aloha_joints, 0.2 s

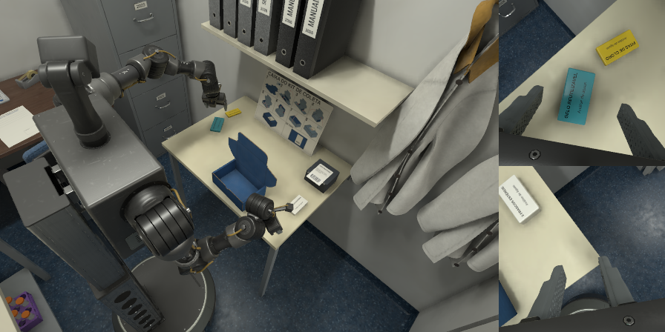R joints 5 -10 20 126 -41 -106 36, 455 -298 135, 39 -14 -91, -34 -94 0, 40. L joints 85 29 -113 58 -57 -13 -20, 697 409 138, 31 25 -92, 63 -78 0, 90. Torso joints 853. Base. Camera -15 -596 1138, 45 45 -77, 75 -65 5
[1.480, 0.514, -1.978, 1.005, -1.000, -0.220, -0.348, 0.82, 0.082, -0.173, 0.346, 2.200, -0.715, -1.845, 0.625, 0.37, 0.853, 0.000, 0.000, 0.000]

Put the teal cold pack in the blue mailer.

[1.447, 0.513, -1.977, 1.024, -0.978, -0.249, -0.329, 0.82, 0.082, -0.172, 0.346, 2.200, -0.715, -1.845, 0.626, 0.37, 0.853, 0.000, 0.000, 0.000]
